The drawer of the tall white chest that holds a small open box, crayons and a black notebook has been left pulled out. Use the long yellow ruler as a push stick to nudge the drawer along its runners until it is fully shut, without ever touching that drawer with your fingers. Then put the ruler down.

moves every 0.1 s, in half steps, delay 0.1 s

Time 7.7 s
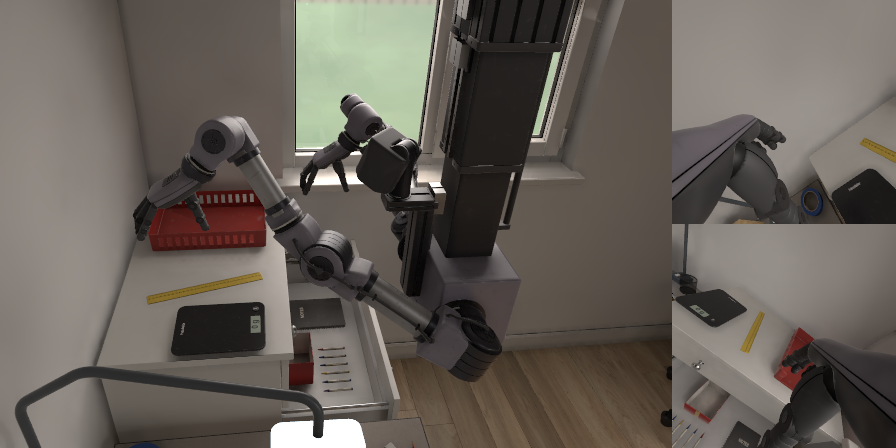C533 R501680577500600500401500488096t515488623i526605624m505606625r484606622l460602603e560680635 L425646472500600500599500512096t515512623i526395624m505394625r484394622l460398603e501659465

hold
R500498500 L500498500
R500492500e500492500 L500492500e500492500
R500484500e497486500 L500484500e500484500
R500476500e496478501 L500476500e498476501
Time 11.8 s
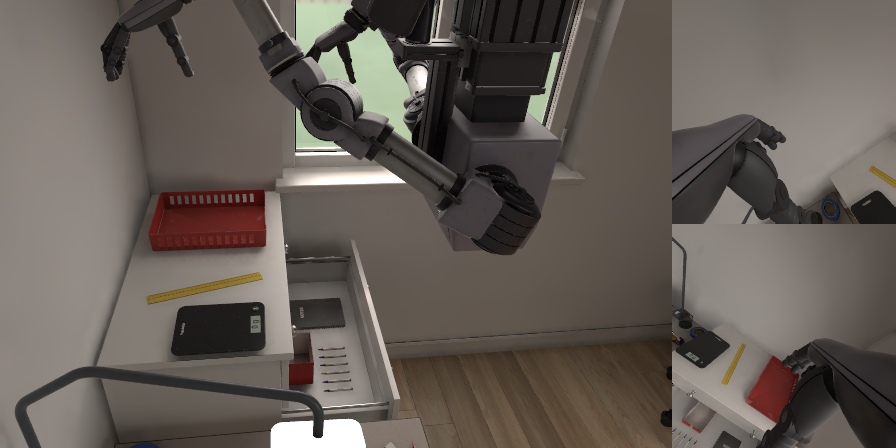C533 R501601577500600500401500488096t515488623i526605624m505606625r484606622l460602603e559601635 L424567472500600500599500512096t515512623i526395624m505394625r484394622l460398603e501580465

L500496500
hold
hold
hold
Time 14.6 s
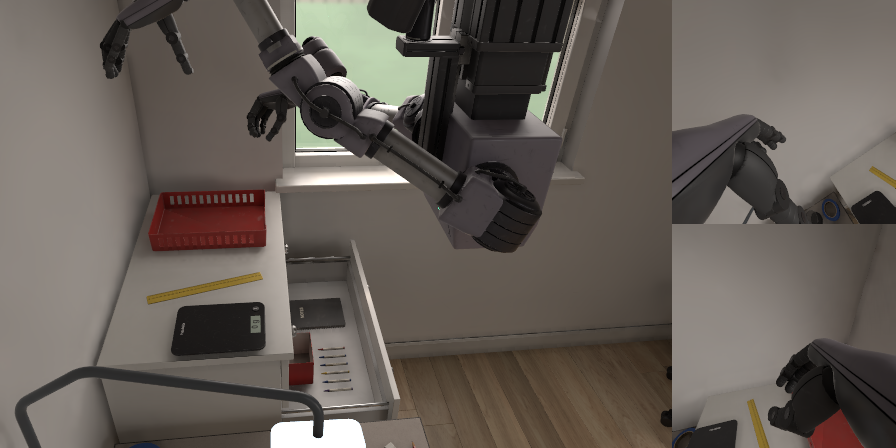C533 R461629547473578444408497540027t515526624i522568625m505568625r487568622l467569609e524640624 L424567472500600500599500512096t515512623i526395624m505394625r484394622l460398603e501579465

R528512443444500473500
R533508440440500467500
R536504440434502459500
R539498441425506450500
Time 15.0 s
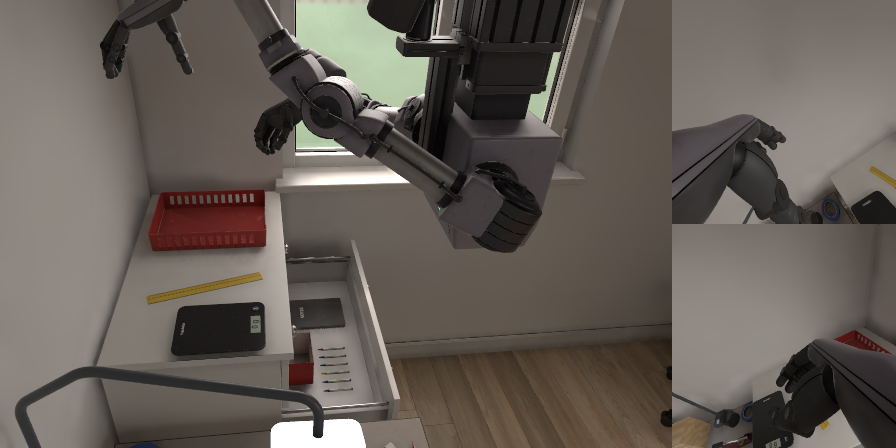C533 R469630534488552416412534534027t515526624i522568625m505568625r487568622l467569609e527644624 L424567472500600500599500512096t515512623i526395624m505394625r484394622l460398603e501579465

R541490444419510438500
R537480452415514428500
R529472462412518418500
R519470474412520408500
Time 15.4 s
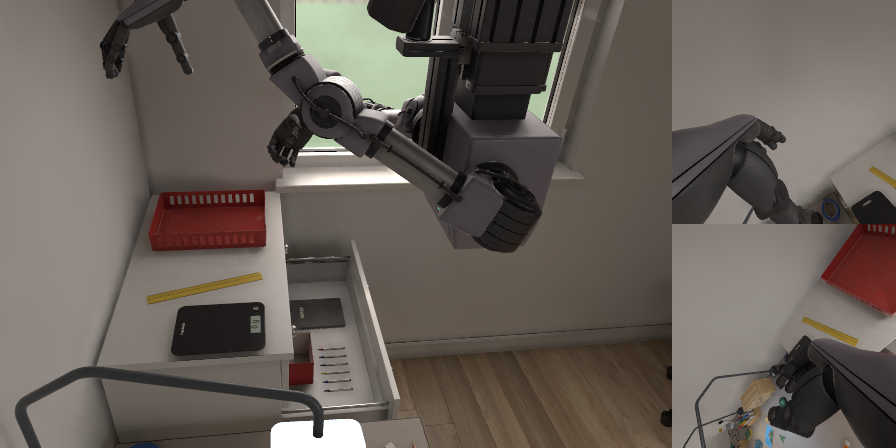C533 R476624523491500400445583505027t515526624i522568625m505568625r487568622l467569609e533647625 L424567472500600500599500512096t515512623i526395624m505394625r484394622l460398603e501579465

R505468487409524396500
R488470501411526389500
R474478516411526382500
R460490526411528374500
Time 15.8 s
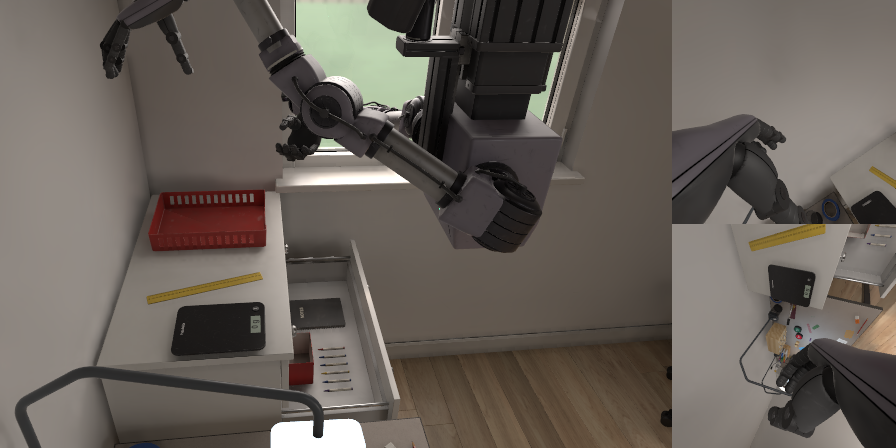C533 R473616523455460420513585450027t515526624i522568625m505568625r487568622l467569609e539649627 L424567472500600500599500512096t515512623i526395624m505394625r484394622l460398603e501579465

R449506536411528372500
R442524546412528369500
R439544553413530368500
R440562557415532369500
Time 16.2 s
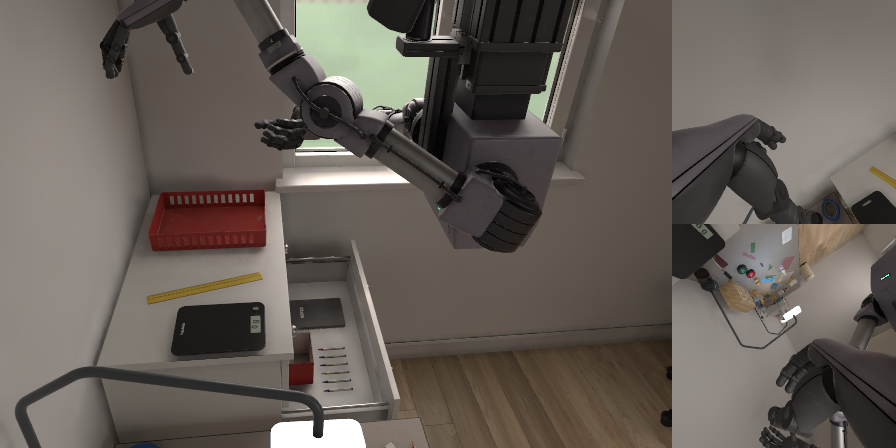C533 R460622534411487455544505411027t515526624i522568625m505568625r487568622l467569609e547651628 L424567472500600500599500512096t515512623i526395624m505394625r484394622l460398603e501579465

R444580559416532375500
R451596562417536380500
R460606561419538383500
R471614560423540388500
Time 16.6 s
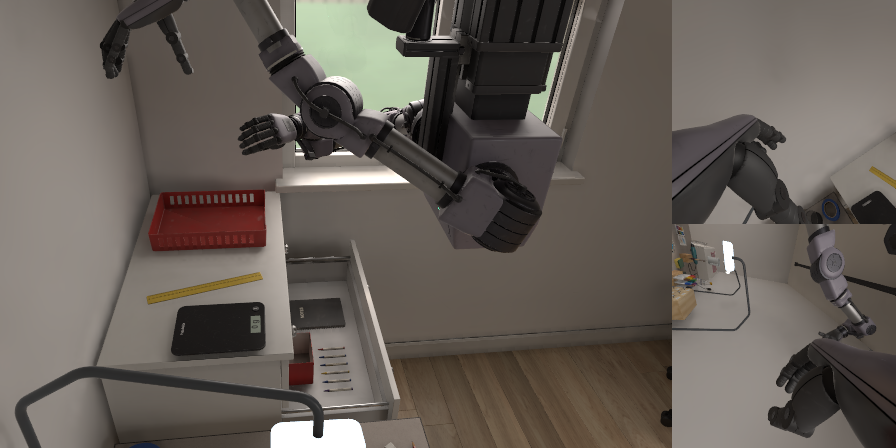C533 R450643547417545468491432427027t515526624i522568625m505568625r487568622l467569609e554651629 L424567472500600500599500512096t515512623i526395624m505394625r484394622l460398603e501579465

R485616558431542399500
R497618554437544408500e527494503
R505616553440546412500e522490507
R514606547448544424500e519492506
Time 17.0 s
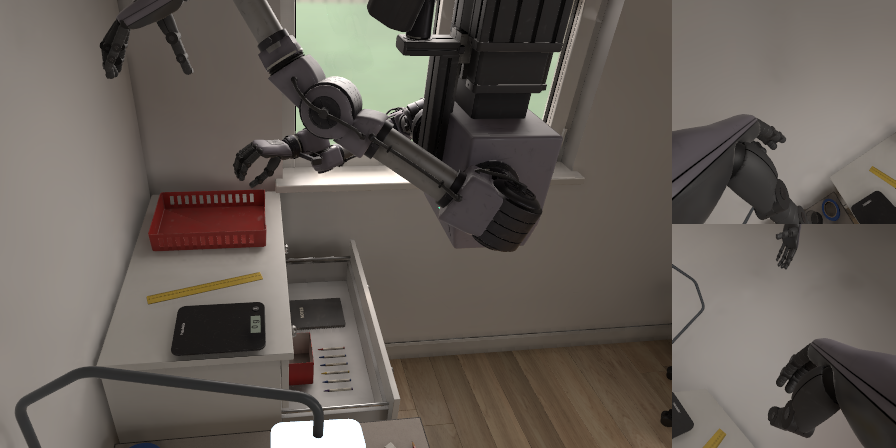C533 R450669558449575458427436474027t515526624i522568625m505568625r487568622l467569609e560650629 L424567472500600500599500512096t515512623i526395624m505394625r484394622l460398603e501579465

R519598540456542431500e518492504
R524588537465538441500
R525574531471536449500
R523562525477530460500
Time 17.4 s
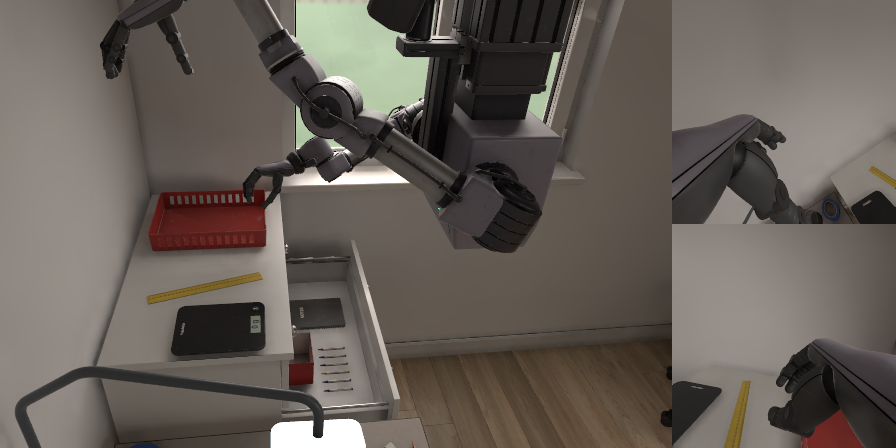C533 R455688566470580447405472512027t515526624i522568625m505568625r487568622l467569609e563648630 L424567472500600500599500512096t515512623i526395624m505394625r484394622l460398603e501579465

R523550518482524468500
R518536514488516476500
R510518510495510486500
hold
